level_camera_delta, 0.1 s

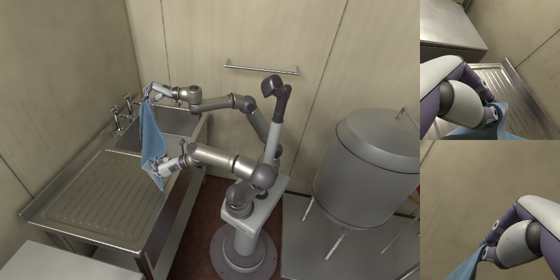R -314 598 1018, -78 62 4, -60 -76 24, 0, tips 16 43 138, 23 56 138, 6 55 138, -12 53 134. L -254 792 778, -68 37 63, 60 -20 77, 0, tips 16 -44 137, 23 -57 139, 5 -55 137, -12 -53 134. Camera 1953, 1 64 77, 100 -1 0

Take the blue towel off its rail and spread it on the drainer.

R491516503502500499500t504532485i498479491m500491495r500501500 L483493484485505509500t503469486i498519491m500508496r500500500
